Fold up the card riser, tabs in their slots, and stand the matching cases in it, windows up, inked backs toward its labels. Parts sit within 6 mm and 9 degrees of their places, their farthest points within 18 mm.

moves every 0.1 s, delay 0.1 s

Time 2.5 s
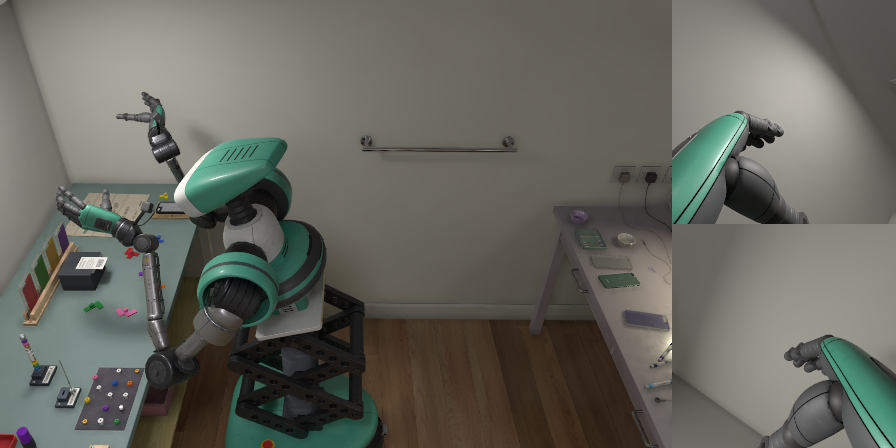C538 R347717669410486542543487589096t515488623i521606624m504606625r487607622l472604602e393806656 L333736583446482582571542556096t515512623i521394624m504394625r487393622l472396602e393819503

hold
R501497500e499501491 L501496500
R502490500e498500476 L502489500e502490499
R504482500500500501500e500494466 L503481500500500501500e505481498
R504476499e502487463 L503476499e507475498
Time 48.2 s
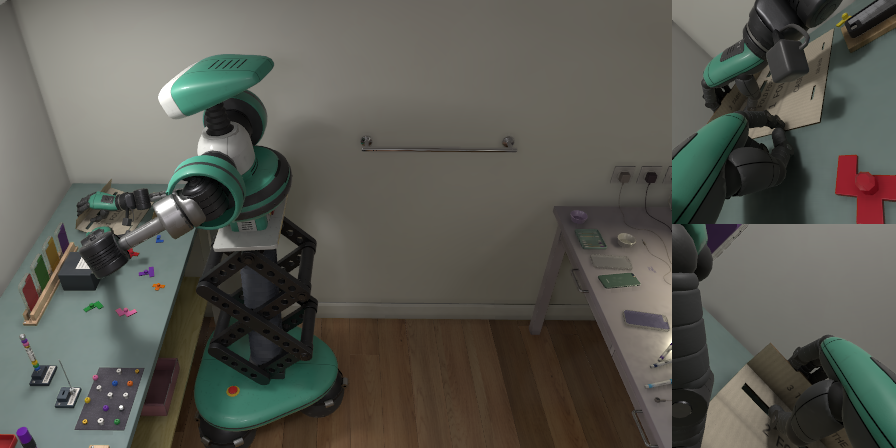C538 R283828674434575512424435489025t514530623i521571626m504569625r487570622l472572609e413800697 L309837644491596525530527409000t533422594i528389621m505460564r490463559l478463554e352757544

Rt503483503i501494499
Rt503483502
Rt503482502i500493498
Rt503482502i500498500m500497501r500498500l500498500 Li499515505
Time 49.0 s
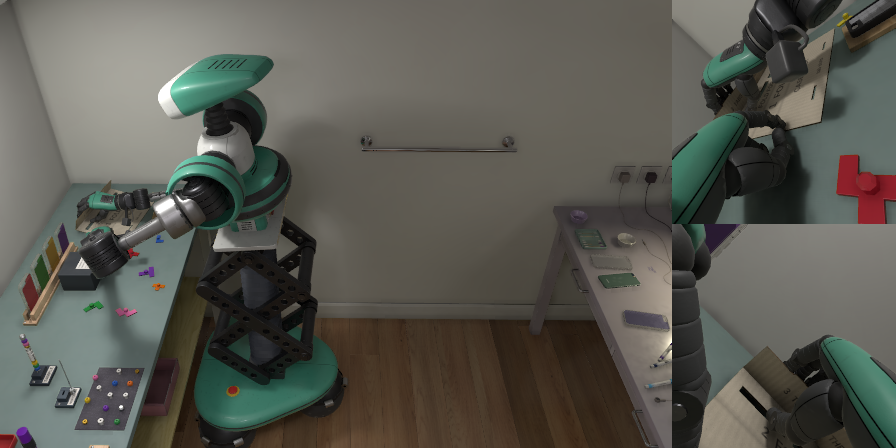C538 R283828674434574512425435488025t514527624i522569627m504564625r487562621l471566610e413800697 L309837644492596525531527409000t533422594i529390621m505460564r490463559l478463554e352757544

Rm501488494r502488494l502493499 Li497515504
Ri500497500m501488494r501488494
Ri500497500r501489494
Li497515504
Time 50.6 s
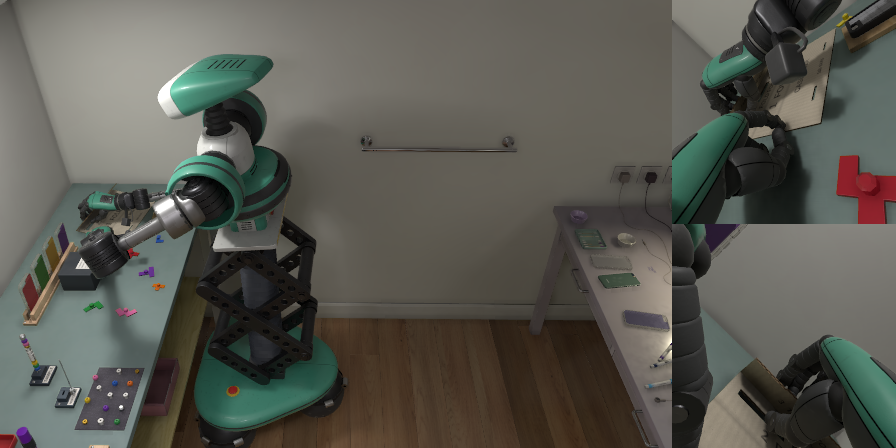C538 R282828674434574512425435488014t514523625i522554624m505550619r489546612l473557609e413800696 L309837644492596525530527409000t533422594i529390621m505460564r490463559l478463554e352757544

hold
hold
Rm501490492r501490492
Ri499490495m501489492
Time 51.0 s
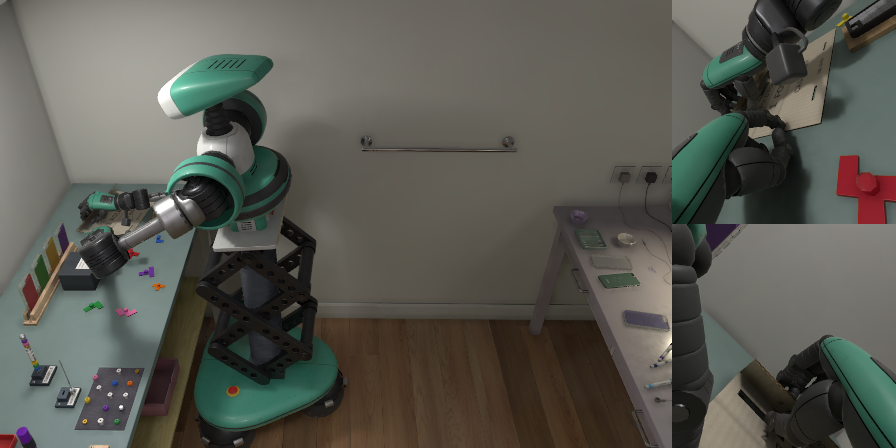C538 R282828674434574512425435488013t514523625i521553624m504549618r489545612l473557609e413800696 L309837644492596525530527409000t533422594i529390621m505460564r490463559l478463554e352757544

Ri499492496m501491493
Rt503487501m500494496r500496497
Rm500496497r500499499
Rt503486501
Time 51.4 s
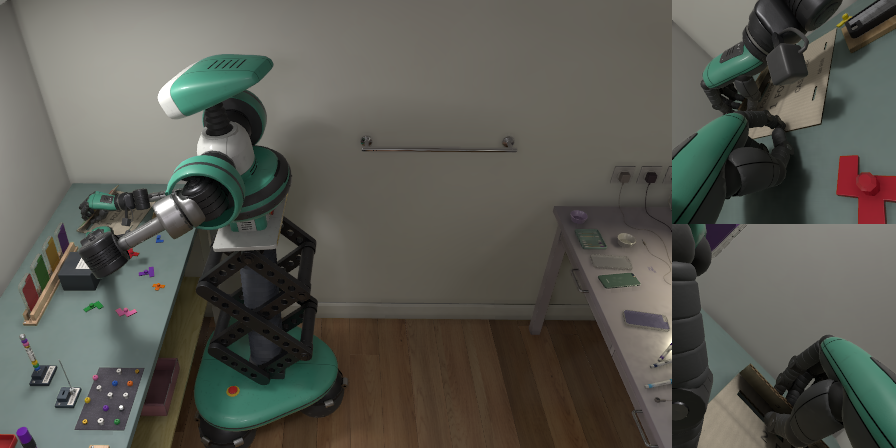C538 R282828674433574512425434488009t515522625i521548621m505544615r490539607l473557609e413800696 L309837644492596525530527409000t533422594i529391621m505460564r490463559l478463554e352757544

Rt502485500i500495497 Li498514505
hold
hold
Ri499495497r500498498
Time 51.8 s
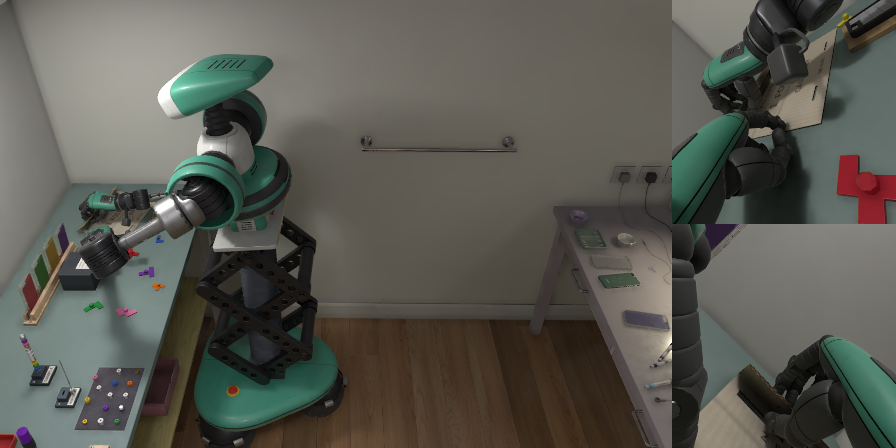C538 R282828674433573512426434488009t515522625i521548621m505545615r490539607l473557609e413800696 L309837644492596526530527409000t533422594i529390622m505460564r490463559l478463554e352757544

Ri499494497r500496496 Li497515504
Ri499493496r500495495
R502509501t501489501i500495497m500497498r500496496
R503503502499501496500t501497500i500499499m500499499r500499500 Li498513503
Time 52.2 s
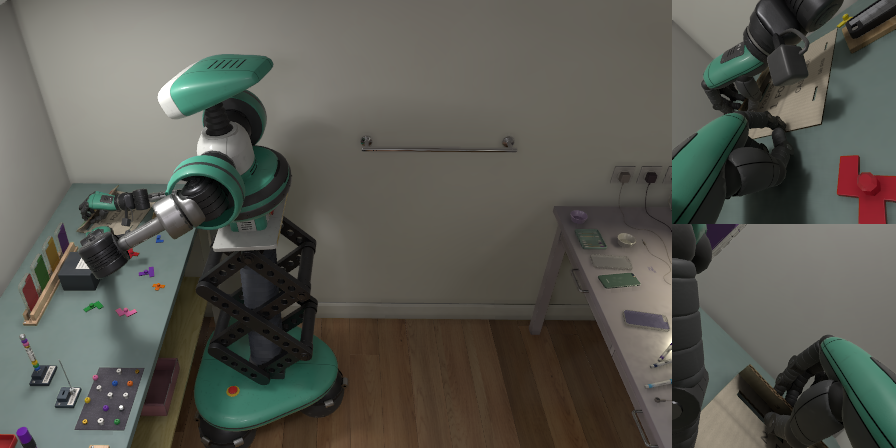C538 R282828674433573512426434488008t515522625i521547620m505544614r490538606l473557609e413800696 L309837644492596526530527409000t533422594i529391622m505460564r490463559l478463554e352757544

R504496502499501494500t500499500i500501501m500502501r500502501l500501500
R502493502498501491500i500502500m500503501r500503502l500502500 Li497513503
R499493502497501487500t500497500i500502500m500502501r500503501l500503500
R496495502497501485500t500497500i500501499m500502500r500502501l500503500 Li497512504
